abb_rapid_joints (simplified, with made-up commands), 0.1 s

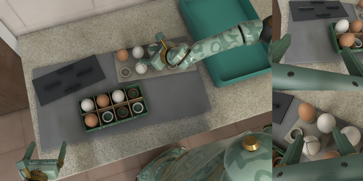R joints 91 40 -114 107 47 -52 -89, 549 -142 134, 67 24 -70, 33 -94 0, 58. L joints -15 66 9 114 -102 44 -39, 448 364 172, 69 -48 -54, -57 -82 0, 100. Torso joints 526. Base. Camera 188 166 1044, 27 -19 -94, -58 -81 0
T_ROB_R: MoveAbsJ [91.0,40.5,-114.2,106.5,46.7,-51.8,-88.6], v10, fine, tool0;
T_ROB_R: g_MoveTo 57.9;
T_ROB_L: MoveAbsJ [-14.8,66.1,9.1,113.9,-102.1,44.0,-39.4], v10, fine, tool0;
T_ROB_L: g_MoveTo 100.3;
Set_torso [526.4];
Set_base [0.0,0.0,0.0];

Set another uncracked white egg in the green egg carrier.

T_ROB_R: MoveAbsJ [91.8,45.1,-115.7,104.2,46.9,-46.0,-93.9], v300, fine, tool0;
T_ROB_L: MoveAbsJ [-14.8,66.2,9.1,113.9,-102.2,44.0,-39.3], v10, fine, tool0;
Set_base [0.1,-0.2,0.0];
